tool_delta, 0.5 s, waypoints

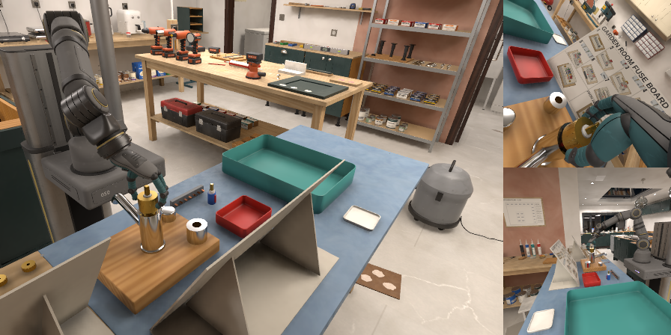R -197 389 560, -1 100 1, 96 1 -30, 47, tips 13 10 105, 20 68 106, 5 69 106. Base. Camera 560, 3 47 88, 100 -6 0

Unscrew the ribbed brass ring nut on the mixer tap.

R501501499499500601501t500499500i500500500m500500500 B500500500
